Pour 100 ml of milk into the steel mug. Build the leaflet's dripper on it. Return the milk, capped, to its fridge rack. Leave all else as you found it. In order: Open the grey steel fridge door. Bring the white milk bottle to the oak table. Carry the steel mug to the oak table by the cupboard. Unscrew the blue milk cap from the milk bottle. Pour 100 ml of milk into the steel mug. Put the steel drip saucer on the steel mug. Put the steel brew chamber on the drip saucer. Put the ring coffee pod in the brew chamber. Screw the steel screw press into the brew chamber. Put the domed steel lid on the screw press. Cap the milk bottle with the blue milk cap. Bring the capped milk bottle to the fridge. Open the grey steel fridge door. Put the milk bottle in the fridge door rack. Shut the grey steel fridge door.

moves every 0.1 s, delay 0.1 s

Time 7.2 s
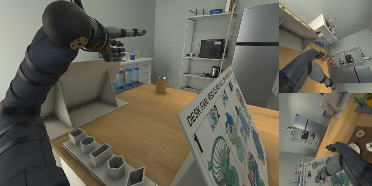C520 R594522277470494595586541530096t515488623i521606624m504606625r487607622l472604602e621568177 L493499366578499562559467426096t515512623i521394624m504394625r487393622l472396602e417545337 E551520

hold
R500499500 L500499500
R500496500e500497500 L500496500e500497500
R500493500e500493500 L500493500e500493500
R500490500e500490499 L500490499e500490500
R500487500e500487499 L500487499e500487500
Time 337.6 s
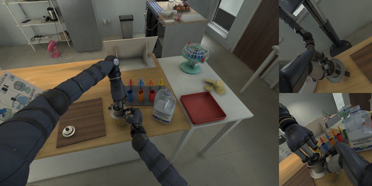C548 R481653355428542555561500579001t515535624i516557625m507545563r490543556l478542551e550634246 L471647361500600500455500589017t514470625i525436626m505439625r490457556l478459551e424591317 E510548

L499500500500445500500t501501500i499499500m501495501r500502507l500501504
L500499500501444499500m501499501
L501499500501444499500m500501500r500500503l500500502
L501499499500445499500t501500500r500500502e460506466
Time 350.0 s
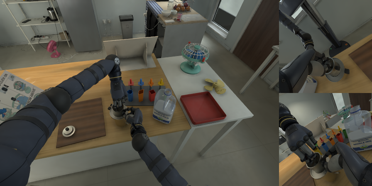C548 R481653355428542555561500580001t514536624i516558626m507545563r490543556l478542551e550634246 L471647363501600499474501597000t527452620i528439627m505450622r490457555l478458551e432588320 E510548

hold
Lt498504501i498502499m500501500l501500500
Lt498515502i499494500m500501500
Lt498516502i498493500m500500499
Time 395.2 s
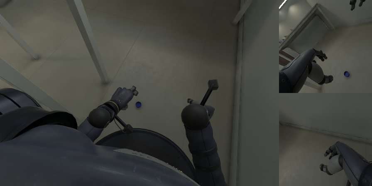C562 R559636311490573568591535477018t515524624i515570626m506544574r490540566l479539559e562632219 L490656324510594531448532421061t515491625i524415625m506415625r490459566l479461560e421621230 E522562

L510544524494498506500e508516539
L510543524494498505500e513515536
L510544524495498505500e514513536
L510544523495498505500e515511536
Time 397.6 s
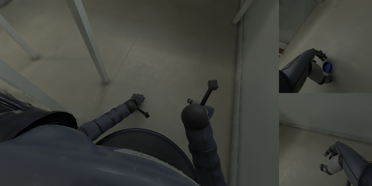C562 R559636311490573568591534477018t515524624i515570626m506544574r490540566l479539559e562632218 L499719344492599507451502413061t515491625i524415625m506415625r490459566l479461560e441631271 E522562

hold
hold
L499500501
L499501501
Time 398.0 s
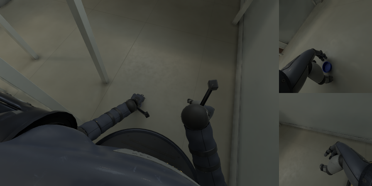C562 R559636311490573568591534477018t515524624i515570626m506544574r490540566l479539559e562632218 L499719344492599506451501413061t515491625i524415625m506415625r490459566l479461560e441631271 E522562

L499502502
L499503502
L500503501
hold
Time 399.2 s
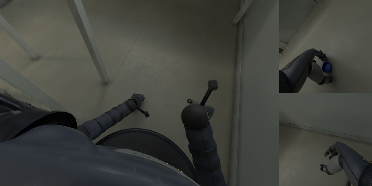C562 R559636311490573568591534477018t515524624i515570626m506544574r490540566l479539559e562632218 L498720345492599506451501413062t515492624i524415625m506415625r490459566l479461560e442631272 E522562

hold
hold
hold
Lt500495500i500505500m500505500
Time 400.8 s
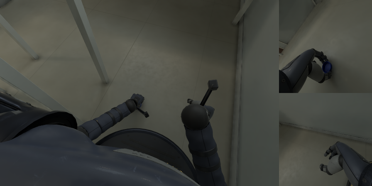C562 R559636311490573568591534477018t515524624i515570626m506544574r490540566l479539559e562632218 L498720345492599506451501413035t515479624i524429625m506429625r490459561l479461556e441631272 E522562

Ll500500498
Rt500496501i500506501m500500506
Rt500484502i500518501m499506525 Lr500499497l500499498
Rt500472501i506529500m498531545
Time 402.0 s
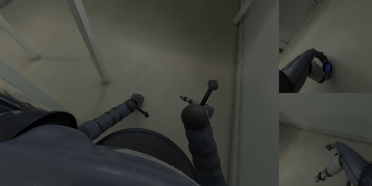C562 R559636311490573568591534477096t515491624i523604625m506603625r490540566l479539559e562632218 L498720345492599506451501413035t515479624i524429625m506429625r490458556l478458551e441631272 E522562

Rt500512500i500488500m500488500 L500484500
Rt500510500i500489500m500488500 L501478500
Rt500506500i500490500m500495500 L501471500
R500499500i500496500m500495500 L500465499
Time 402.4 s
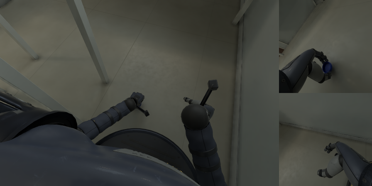C562 R559636311490573568591534477064t515508625i524587626m506587625r490540566l479539559e562632218 L498712345492599506451502413035t515479624i524429625m506429625r490458556l478458551e436631270 E522562

Rt500501500i500501500m500499500 L500462500t499489498r500499500
Rt500508500i500498500m500495500r500500499l500500499 L499462500t499487498i499506499m500508497
Rt500501500i500499500m500499500r500500501l500499500 L500473500500500500500t500485497i499507499m500509497
Rt500499500i500498500m500499500l500500501 L500488500t501484497
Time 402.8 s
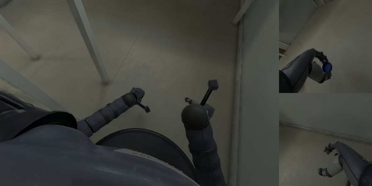C562 R559636311490573568591534477055t515513625i524584626m506583625r490540565l479539559e562632219 L498696345492599507451502413035t514479624i523430625m506429625r490457556l478458551e430630269 E522562

Rr500500501l500500501
Lt501489498i500504499m500506498
hold
hold
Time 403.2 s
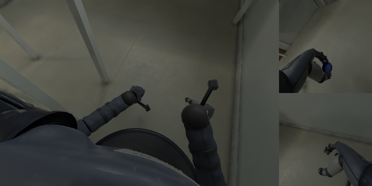C562 R559636311490573568591534477057t515511625i524583626m506583625r490540567l478539560e562632219 L498695345492599506451502413035t515479624i524430625m506429625r490457556l478458551e430629269 E522562

hold
R499500501500499500500
R497500504500496500500
R494501508500492501500e509499505
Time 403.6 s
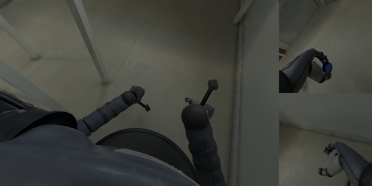C562 R559636312489573568591535478057t515511625i524583626m506583625r490540567l478539560e562632219 L498695345492599506451502413035t515479624i524430625m506429625r490457556l478458551e430630269 E522562

R492502512499488501500e514498507
R490502514499485501500e517497510
R487501515499482501500e520497511
R485501516499479502500e523496513
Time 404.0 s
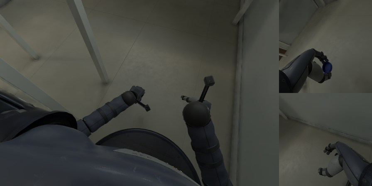C562 R554636317475573563593536495057t515511625i524583626m506583625r490540567l478539560e569631223 L498695345492599506451502413035t515479624i524430625m506429625r490457556l478458551e430630269 E522562

R483501517499477502500e526493514
R482500516498475502500e528491515 L500500500
R483499513498473503500e531489516
R484498511498472504500e533487516
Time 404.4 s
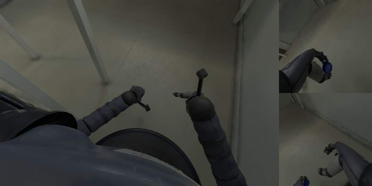C562 R546637323454574549589538526057t515511625i524583626m506583625r490540567l478539560e581628230 L498695345492599506451502413035t515479624i524430625m506429625r490457556l478458551e430630269 E522562

R485496509499472504500e534484516
R487493506499473504500e535481516
R490491503499474505500e535478515
R493487502499475507500e535476514
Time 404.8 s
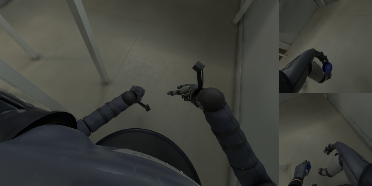C562 R539635326435572525569544557057t515511625i524583626m506583625r490540567l478539560e595620237 L498695345492599506451502413035t515479624i524430625m506429625r490457556l478458551e430629269 E522562

R497484501499477508500e534474513
R500480500500479509500e533472511
R503476500501482510500e531471508
R505472500502485510500e528471506
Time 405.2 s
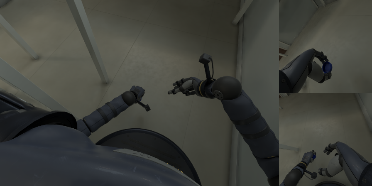C562 R537627325423563501542550576057t515511625i524583626m506583625r490540567l478539560e608608242 L498695345492599506451502413035t515479624i524430625m506429625r490457556l478458551e430630269 E522562

R507470500502487510500e526471504
R509468501503489511500e523472503
R500500500500500501500
hold
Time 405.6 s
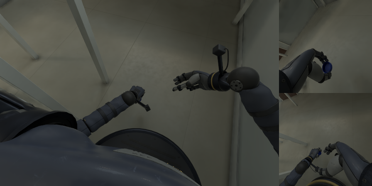C562 R538621325418557493529552580058t515511625i524583626m506583625r490540567l478539560e613604243 L498695345492599506451502413035t515479624i524430625m506429625r490457556l478458551e431630269 E522562

hold
hold
hold
hold
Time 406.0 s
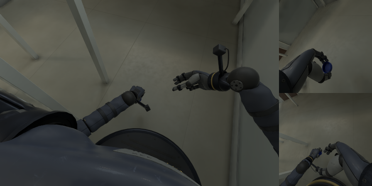C562 R538620325418556493529552580058t515511625i524583626m506583625r490540567l478539560e613604243 L498695345492599506451502413035t515479624i524430625m506429625r490457556l478458551e431630269 E522562

L503498500501500499500
L510495501502501495500
L520489501504503489500
L530481500506504483500
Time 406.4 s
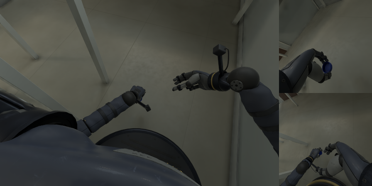C562 R538620325418556493528552580058t515511625i524583626m506583625r490540567l478539560e613604243 L501694345497600508450506413035t515479624i524430625m506429625r490457556l478458551e431630269 E522562

L537473499508504477500
L541465498509504473500
L542457497509505470500t502487498i499506499m500508497
L538451495510505469500t502485497m500509497
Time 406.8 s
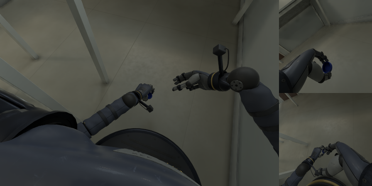C562 R538620325418556493528552580058t515511625i524583626m506583625r490540567l478539560e613604243 L519681345532593520452534419035t515479624i524430625m506429625r490457556l478458551e431630265 E522562

L532448492510505470500t502483497i498507499
L525449491509504472500
L517454492508503475500
L511463493506503480500t500484496
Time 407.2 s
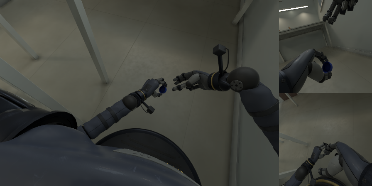C562 R538620325418556493528552580058t515511625i524583626m506583625r490540567l478539560e613604243 L533658342568567528468562429034t516479624i523429625m507430625r490457556l478458551e431630262 E522562

L506474494504502486500
L503486497502501492500
L501495499t499489498i500505499m500507498
hold
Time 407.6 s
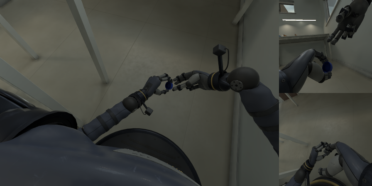C562 R538620325418556493528552580058t515511625i524583626m506583625r490540567l478539560e613604243 L536648340580553529478570433034t516479624i523429625m507430625r490457556l478458551e431630261 E522562

hold
Lm500506498
L500496499501500499500
L500485496503501494500
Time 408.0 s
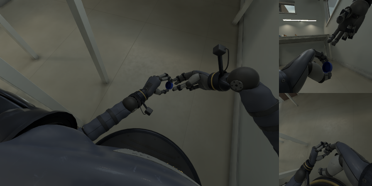C562 R538620325418556493528552580058t515511625i524583626m506583625r490540567l478539560e613604243 L536648340580553529478571433035t515479624i524430625m507430625r490457556l478458551e431630261 E522562

L500471493505501488500
L498458488507502481500
L494449484509502476500
L489446481510502473500t501487498i499505499m499507498e501500486
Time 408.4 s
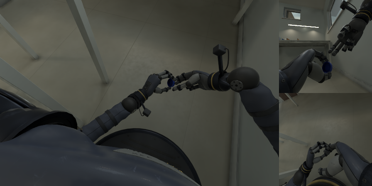C562 R538620325418556493528552580058t515511625i524583626m506583625r490540567l478539560e613604243 L535633337590532531493579439035t515479624i524430625m507429625r490457556l478458551e430630258 E522562

L489448480510503472500t501485497i499506498m499508497e504501489
Ri500507500 L490449480510504471500t506482497i499505499e506501495
L487459482509505474500t502490498i500506499m500506500e505501499
L486466484507504478500t499507502i501496501m500496503r500501504l501501504e504501500
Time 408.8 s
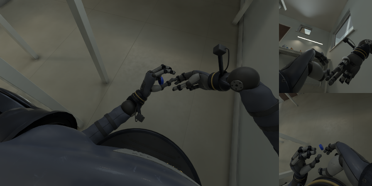C562 R538620325418556493528552580057t515511625i524583625m506583625r490540567l478539560e613604243 L531610328595490529524584451012t516464622i523437624m506437622r490457556l478458551e431630254 E522562

R500500500 L506515507497498509500t499509503i501496502r500503510l501503509e499500501
L513528513t499500501i500500501m500499501r500502507l501502506
Lt501489497i499507499m500506498r500500501l500500501
Lt501484495i499508497m500508497r500500497l501500497
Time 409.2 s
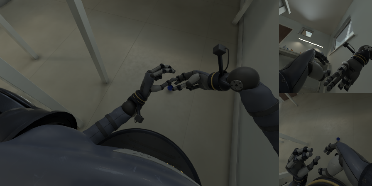C562 R537620325418556493529552580058t515511625i524584625m506583625r490540567l478539560e613604243 L531611329595493529521584450016t515467623i523436625m506435625r490460564l479461558e431630255 E522562

Li499506498m500506498r500500497l501500497
Lr500500497l501499498
Lt500498500i500502500m500502500r500499497l500500498
Lt499515505i501494502m500494503r500500505l500500504
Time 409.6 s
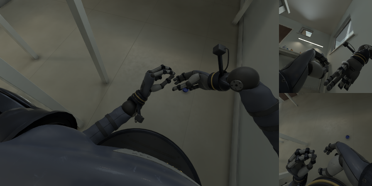C562 R537620325418556493529552580058t515511625i524584625m506583625r490540567l478539560e613604243 L531611329595493529521584450000t516454619i522443623m506443622r490459560l479460555e431630255 E522562

Lt499514504
Lt499512504i501495502l500500504
Re497503499 Lr500500502l500500502
Re487515497
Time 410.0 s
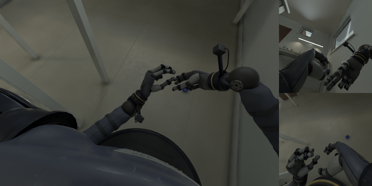C562 R537620325418556493529552580058t515511625i524584625m506583625r490540567l478539560e612604243 L531612329595493529521584450016t515469624i523437625m506437625r490460565l479461559e431630255 E522562

Re475525496
Re468529496
Re465527497
R500500500e463526498
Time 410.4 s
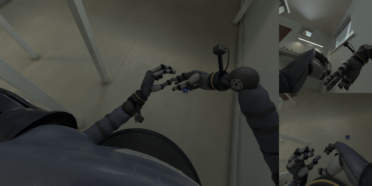C562 R537620325418556493529552580058t515511625i523584625m506583625r490540567l478539560e600615241 L531612329595493529521584450018t515470625i524437626m506437625r490460566l479461560e431630255 E522562

Re461523500
Re459521501
Re462516502
hold
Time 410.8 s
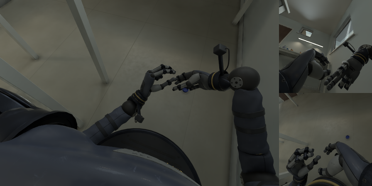C562 R538620325417556493528552580058t515511625i523584625m506583625r490540567l478539560e583624241 L531612329595493529521584450018t515470625i524437626m506437625r490460566l479461560e431630255 E522562

hold
hold
hold
B502500500
